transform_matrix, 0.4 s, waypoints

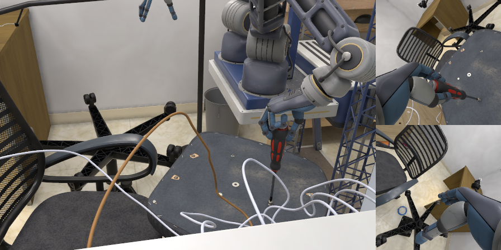R 521 8 951, 0 0 -100, 100 0 0, 81, tips 13 -10 103, 18 89 104, 3 90 105, -11 90 102. L 337 579 855, 5 -1 -100, -86 51 -5, 21, tips 11 -20 104, 19 -52 105, 4 -55 105, -8 -37 47. Camera 650 1224 1289, -16 -84 -51, -98 18 1
right matrix: -0.001 1.000 -0.001 0.521 1.000 0.001 0.000 0.008 0.000 -0.001 -1.000 0.951; gripper: 0.081; thumb: 0.013 -0.010 0.103; index: 0.018 0.089 0.104; middle: 0.003 0.090 0.105; ring: -0.011 0.090 0.102
left matrix: -0.507 -0.861 0.046 0.337 -0.862 0.507 -0.012 0.579 -0.013 -0.045 -0.999 0.855; gripper: 0.021; thumb: 0.011 -0.020 0.104; index: 0.019 -0.052 0.105; middle: 0.004 -0.055 0.105; ring: -0.008 -0.037 0.047

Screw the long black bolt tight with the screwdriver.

right matrix: -0.001 1.000 0.000 0.521 1.000 0.001 0.000 0.008 0.000 0.000 -1.000 0.951
left matrix: -0.951 -0.308 0.023 0.336 -0.308 0.950 -0.040 0.579 -0.009 -0.045 -0.999 0.854; gripper: 0.006; thumb: 0.011 -0.042 0.097; index: 0.018 -0.047 0.103; middle: 0.005 -0.039 0.098; ring: -0.008 -0.036 0.047
